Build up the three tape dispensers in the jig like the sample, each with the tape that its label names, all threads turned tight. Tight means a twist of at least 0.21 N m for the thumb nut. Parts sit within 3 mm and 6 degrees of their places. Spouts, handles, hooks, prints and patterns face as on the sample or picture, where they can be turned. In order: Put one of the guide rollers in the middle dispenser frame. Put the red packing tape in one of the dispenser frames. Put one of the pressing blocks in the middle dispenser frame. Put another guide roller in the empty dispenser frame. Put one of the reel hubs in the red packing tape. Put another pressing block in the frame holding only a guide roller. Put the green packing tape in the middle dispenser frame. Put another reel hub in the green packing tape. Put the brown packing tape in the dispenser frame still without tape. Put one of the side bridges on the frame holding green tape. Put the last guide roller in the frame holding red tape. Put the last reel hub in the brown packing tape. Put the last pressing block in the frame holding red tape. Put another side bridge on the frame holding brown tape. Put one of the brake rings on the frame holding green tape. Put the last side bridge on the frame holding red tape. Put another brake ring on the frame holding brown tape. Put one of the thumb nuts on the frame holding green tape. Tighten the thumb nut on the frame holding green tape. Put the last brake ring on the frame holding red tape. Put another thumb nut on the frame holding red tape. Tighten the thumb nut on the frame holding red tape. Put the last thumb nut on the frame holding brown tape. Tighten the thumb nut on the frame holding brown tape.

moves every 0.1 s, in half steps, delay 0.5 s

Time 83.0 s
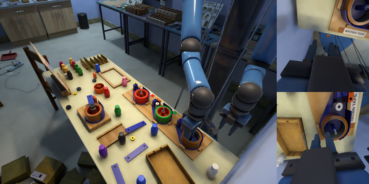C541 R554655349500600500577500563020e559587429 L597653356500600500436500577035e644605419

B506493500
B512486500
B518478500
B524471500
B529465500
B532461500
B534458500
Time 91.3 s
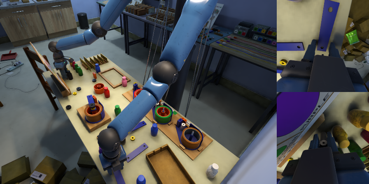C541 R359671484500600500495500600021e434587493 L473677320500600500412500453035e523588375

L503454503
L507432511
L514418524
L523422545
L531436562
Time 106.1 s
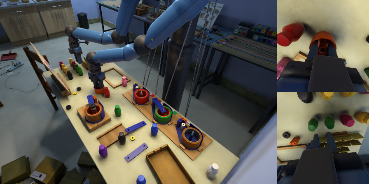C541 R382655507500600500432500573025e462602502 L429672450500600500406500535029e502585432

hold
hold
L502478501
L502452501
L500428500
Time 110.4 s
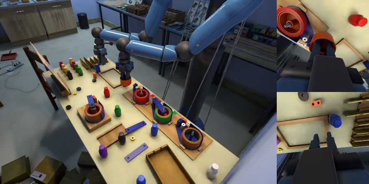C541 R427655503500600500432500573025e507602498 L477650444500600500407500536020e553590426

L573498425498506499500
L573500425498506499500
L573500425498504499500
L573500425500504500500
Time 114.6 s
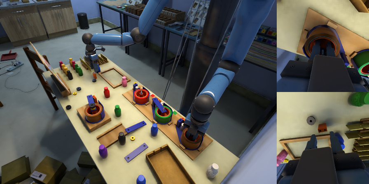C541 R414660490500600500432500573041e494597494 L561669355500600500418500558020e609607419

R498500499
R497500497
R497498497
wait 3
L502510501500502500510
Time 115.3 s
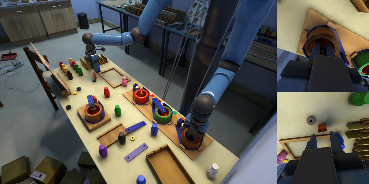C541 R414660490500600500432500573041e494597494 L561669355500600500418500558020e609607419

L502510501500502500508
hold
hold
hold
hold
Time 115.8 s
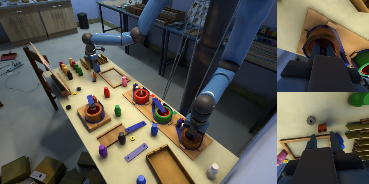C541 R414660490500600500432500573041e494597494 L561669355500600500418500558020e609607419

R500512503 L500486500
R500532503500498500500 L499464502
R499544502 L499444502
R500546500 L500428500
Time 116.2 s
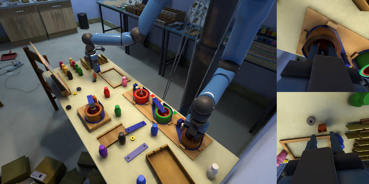C541 R414660490500600500432500573041e493597494 L561671356500600500419500558028e609607419

R500534500500500500460 L493434496
R500516500 L479454493500504500500
L455474489500508500513
L426484483500510500500
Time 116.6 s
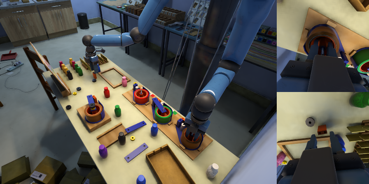C541 R414665490500600500431500573041e493596494 L561665356500600500419500558028e610607419

L407490477500510500500
L401494475500510500500
L398498475502510501500
L400498477502510501500
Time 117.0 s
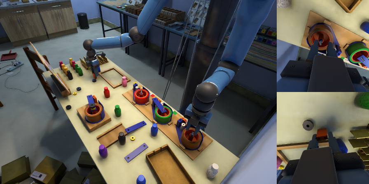C541 R414671490500600500431500573028e492596494 L558653355500600500420500560028e608607417

L400502477500510500500
L400506477499508502500
L403516476499508502500
L405528476500510500500
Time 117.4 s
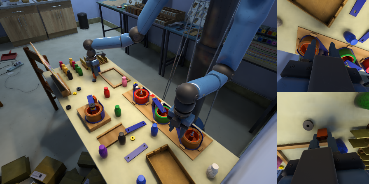C541 R413671490500600500431500573027e492596494 L537651350500600500425500566041e597607405

L414544478502510501500
L432560482500508503500
L455566489499508502500
L478558495
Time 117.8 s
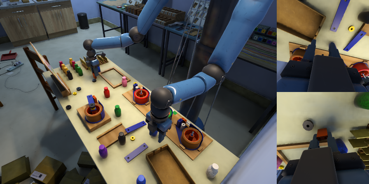C541 R413671490500600500431500573027e492596494 L515652344500600500430500571041e580602394

L494538498
L501518498
hold
hold
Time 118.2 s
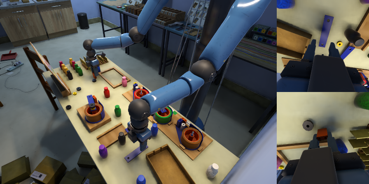C541 R413671490500600500431500573027e492596494 L497663340501600501435500576041e564592385

hold
R501478498 L500512500
R504454498 L502526501
R512432495 L502530501
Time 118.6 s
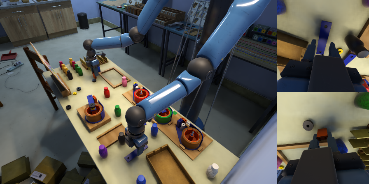C541 R413671490500600500431500573027e492596494 L495670340500600500436500577041e559588382

R523420491 L500528500499502502460
R540426484501502498500 L500514500
R556444476 L502504501500500500500
R574468470
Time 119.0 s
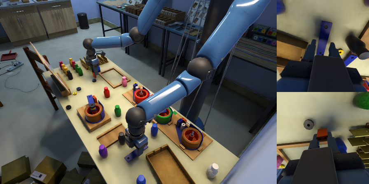C541 R413667490500600500431500573027e492596494 L495672340500600500436500577041e559588382

R587488463
R592498462500502500500
R593500460
R593500460498502499500
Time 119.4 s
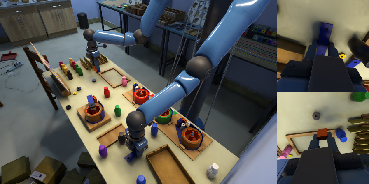C541 R420652487500600500432500573027e498599494 L496677340500600500436500577029e557586381

R592500462
R592502462498502499500
R592502462
R592502462
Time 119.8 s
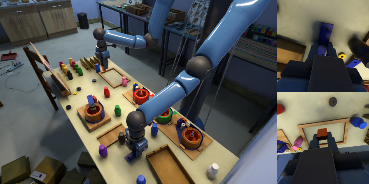C541 R436649480499600501433499574027e514605493 L496677340500600500436500577027e556586381

R593502460501502498500
R592504462
R590506460498502499500
R589508462
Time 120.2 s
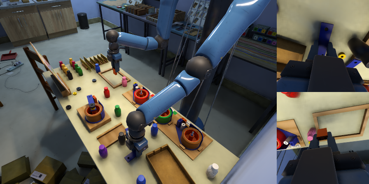C541 R457649471499600500434499575027e531607495 L496677340500600500436500577027e556586381

R583510465498502499500
R561514473
R535514482
R519512490
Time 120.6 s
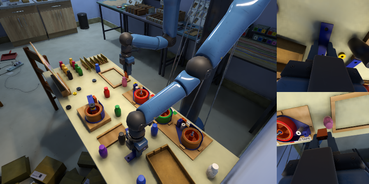C541 R480649462500600501435499576027e545607501 L496677340500600500436500577027e556586381

R509506495
R504502498
hold
hold
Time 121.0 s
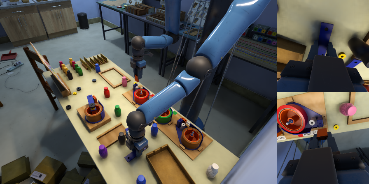C541 R495652455500600501435499576027e551605511 L496677340500600500436500577027e556586381

hold
R501516498500502500500 L500478500500496500500
R501532498 L504452501500492500500
R502538501 L516432506500482500500
R502538501 L528422513500474500500
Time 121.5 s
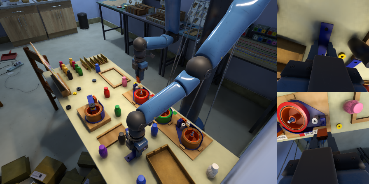C541 R497653454500600500435500576027e551605512 L496677340500600500436500577027e557586381

R502530501 L543428520500468500500
R500520500 L553444523501464498500
R500520500 L561460527501464498500
R500522500 L562472528501464498500
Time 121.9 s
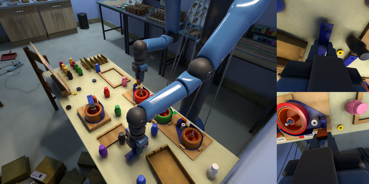C541 R497656454500600500436500577027e551605512 L496672340500600500434500575027e559589383

R500520500 L567482529500464500500
R500516500 L568488531500464500500
L570494532501464498500
L570496532501464498500
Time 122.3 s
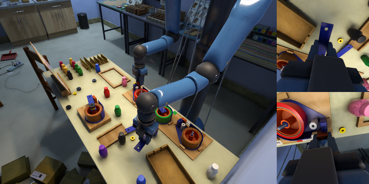C541 R497664454500600500436500577027e552605513 L506656345500600499417500555027e571597390

L568500531500464500500
L569502529500464500500
L568500531500464500500
L565500531500466500500
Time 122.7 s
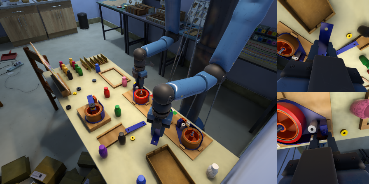C541 R497668454500600500436500577027e551605513 L519652350499600499406500534027e583603397

L562502528501466498500
L559502526501464498500
L553504523500464500500
L546506520500466500500
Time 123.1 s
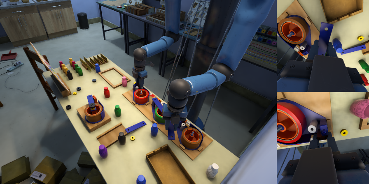C541 R497668454500600500436500577027e552605513 L536652358499600500400499503027e596607406

L530504514500474500500
L515504507500484500500
L506502502501492498500
L503502500501496498500
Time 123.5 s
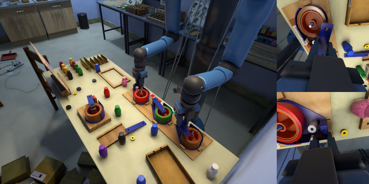C541 R497668454500600500436500577027e552605513 L549652363500600500402500479027e608607416

L500500500500498500500
hold
hold
hold
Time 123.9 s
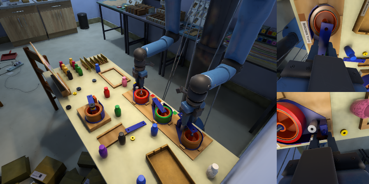C541 R497668454500600500436500577027e552605513 L556653367499600500409499459027e613607421

R500502500500500500510 L500500500
R500502500500500500508
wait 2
R500490500 L500502500
R500468500 L500510500
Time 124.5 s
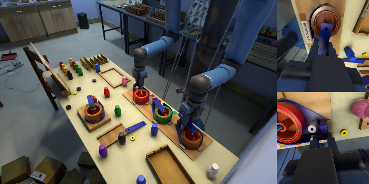C541 R497668454500600500436500577027e552605513 L556653367500600500409500458027e613607421

R498454506 L500516500
R493452518 L500516500
R483462536 L500518500
R470482558 L500522500
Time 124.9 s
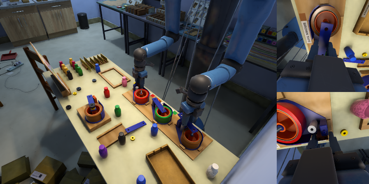C541 R497668454500600500436500577035e552605513 L556653367500600500409500458027e613607421

R466510566 L500524500
R472538555 L500522500
R482552537 L500514500
R490552518 L500506500
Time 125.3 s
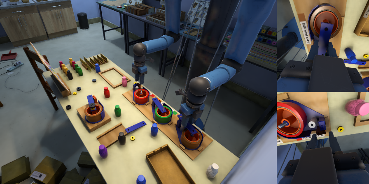C541 R497660456500600500436500577035e553605513 L556656367500600500409500458027e614607421

R498538506
R500518500
L500502500500500500500
hold
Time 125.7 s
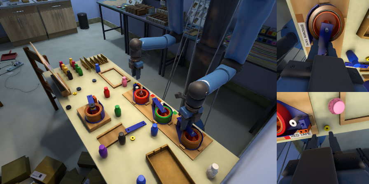C541 R490661468500600500436501577035e559604510 L556661367500600500409500458027e614607422

hold
L500502500500500500510
hold
hold
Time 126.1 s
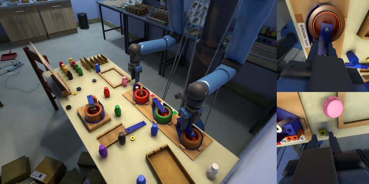C541 R489669471500600500436500577035e559604509 L556662367500600500409500458027e614607422

hold
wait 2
R500506500 L500490500
R500520500 L498474499500498500500
R500530500 L495464488500492500500
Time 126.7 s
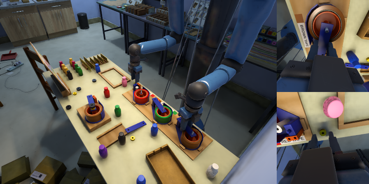C541 R489669471500600500436500577035e559604509 L556662367500600500409500458036e614607422

R500532500 L487462469500486500500
R500526500500500500465 L478470445500480500500
L469484425500474500500
L465494414501472498500
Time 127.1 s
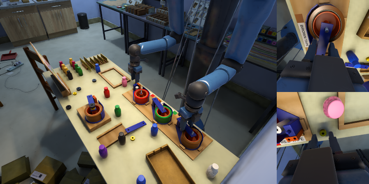C541 R489670471500600500436500577035e559604509 L556662367500600500409500458037e614607422

R500500500 L465500411500472500500
R500500500 L469506425500474500500
L480510452500480500500
L490510474497488500500
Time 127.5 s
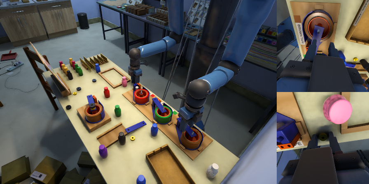C541 R489677471500600500436500577035e558604508 L552654358500600500415499447037e608607417

L495504491497494500500
hold
hold
hold
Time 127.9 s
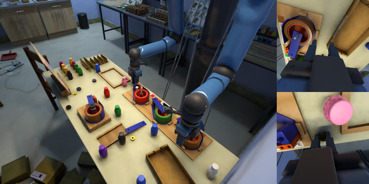C541 R489677471500600500436500577021e558604508 L546654342500600501427501432037e596606402

hold
R501478498
R503452497
R510430485
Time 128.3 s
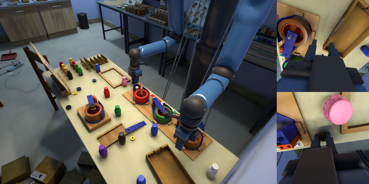C541 R489677471500600500436500577020e558604508 L544655338500600500431500428037e594606400

R517418467
R529424446
R537438430
R542456418
R546474411
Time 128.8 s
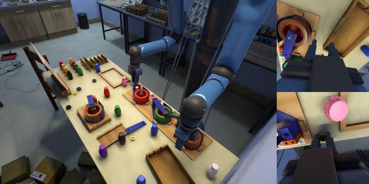C541 R489671470500600500436500577020e559604509 L544655338500600500431500428037e594606400

R548486407
R549494406
R549498406
R549500406
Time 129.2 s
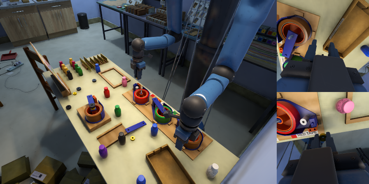C541 R495655459499600500436499577020e554604513 L544655338500600500431500428037e594606400

R549500406
R549500406
R549500406
R549502406
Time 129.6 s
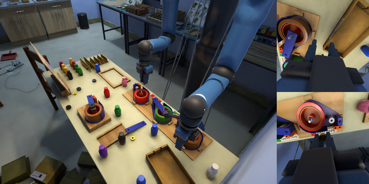C541 R506651440499600501436499577020e543606509 L544655338500600500431500428037e594606400

R549504406
R547504412
R535504433
R523504457
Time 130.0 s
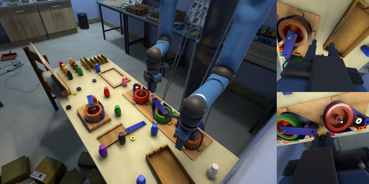C541 R516651419500600501436499577020e536607495 L544655338500600500431500428037e594606400

R512502476
R506502489
R503500497
hold
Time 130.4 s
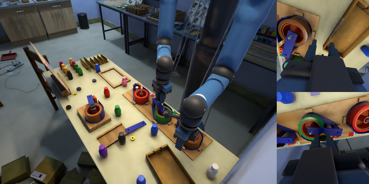C541 R527652399500600501436499577020e535605477 L544655338500600500431500428037e594606400

hold
hold
R500508500
R500518500
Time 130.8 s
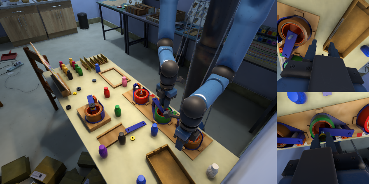C541 R530653393500600500436500577020e535604472 L544655338500600500431500428037e594606400

R500520500
R500516500
R500516500
R500518500
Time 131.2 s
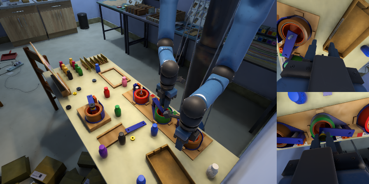C541 R531653392500600500436500577020e535604472 L544655338500600500431500428037e594606400

R500516500
R500512500
R500508500
hold
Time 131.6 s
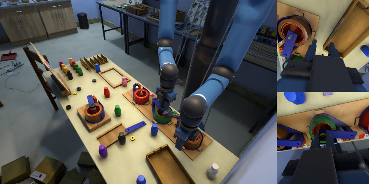C541 R530657392500600500436500577020e535604472 L544655338500600500431500428037e594606400

hold
R500502500500502500510
hold
R502502501500500500500
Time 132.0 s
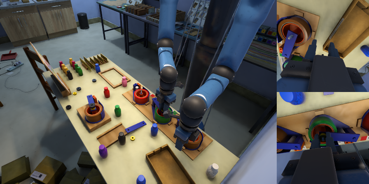C541 R530660392500600500436500577020e535604472 L544655338500600500431500428037e594606400

hold
hold
hold
R499488502
R499470502
